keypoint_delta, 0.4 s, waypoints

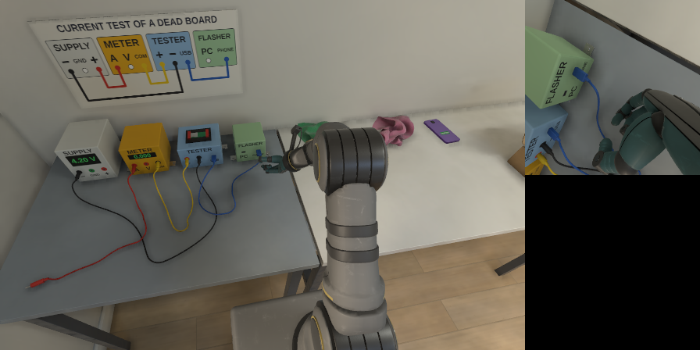R -10 594 561, -96 19 22, 24 94 25, 12, tips 14 22 90, 14 57 92, 5 37 62. Base. Camera 699, 0 75 66, 100 0 0

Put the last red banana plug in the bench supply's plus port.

R430479437511562413518556440t500499500i500501500m500500500 B500500500
